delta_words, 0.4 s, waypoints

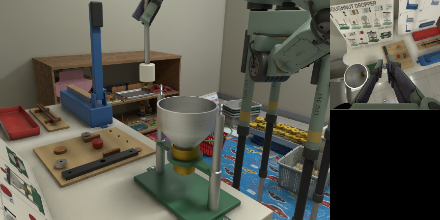R -43 -11 627, -50 84 -21, -38 0 93, 11. Camera 1158, 0 31 95, 100 -1 0

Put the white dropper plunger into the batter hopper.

R right 60 up 20 near 70 tipaway 0 close 11
